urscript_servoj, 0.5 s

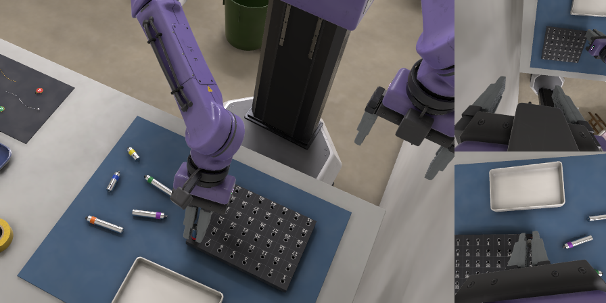R joints 97 -9 62 54 75 64 37, 629 103 53, 41 9 -91, 23 -97 0, 12. L joints 160 -17 -30 95 51 -91 -4, 479 338 319, 0 0 -100, 0 -100 0, 94. Torso joints 709. Camera 954 304 912, -49 -23 -84, -51 86 6
servoj([1.6868, -0.1656, 1.0795, 0.9435, 1.3039, 1.1205, 0.6461]) # right
rq_move(223) # right
servoj([2.7992, -0.2891, -0.5224, 1.6539, 0.8976, -1.5954, -0.0672]) # left
rq_move(0) # left
set_torso([0.709])

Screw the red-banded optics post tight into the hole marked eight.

servoj([1.6868, -0.1847, 1.0724, 0.9265, 1.2894, 1.1461, 0.7083]) # right
rq_move(193) # right
servoj([2.7995, -0.2903, -0.5214, 1.6549, 0.8979, -1.5950, -0.0665]) # left
